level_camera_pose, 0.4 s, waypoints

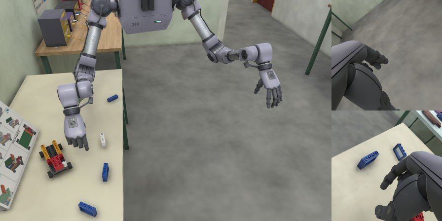R -339 759 725, 0 100 0, 33 0 -94, 16, tips 14 24 124, 22 68 126, 5 43 74, -11 40 66, -27 38 59. L 467 712 984, 0 100 0, -32 0 95, 96, tips 15 12 123, 26 -105 124, 5 -106 125, -16 -106 122, -40 -102 103. Base. Camera 846, 0 62 78, 100 0 0
R415690431500600500533500406016t500500500i500500500m500500500r500500500l500500500 L617678496500600500468500595096t500500500i500500500m500500500r500500500l500500500 B500500500

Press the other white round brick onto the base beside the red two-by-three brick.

R415690431500600500533500406017 B488570399
